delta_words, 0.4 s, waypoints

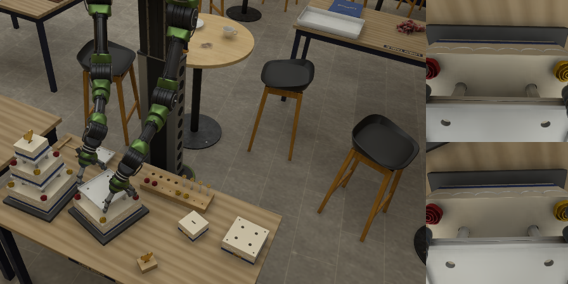R -454 1400 1305, 4 100 -3, 61 0 79, 126, tips 0 -74 146, 12 73 147, -12 73 147. L -303 1403 1174, -6 100 5, -72 -1 -70, 126, tips 0 74 145, 12 -73 147, -12 -73 146. Base. Camera 2293, 5 66 75, 100 -7 0

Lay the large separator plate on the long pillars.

R right 3 down 9 near 3 tipaway 0t500500500i500499500m500500500 L left 4 down 10 away 2 tipaway 0t500502500i500500500m500501500 B500500500
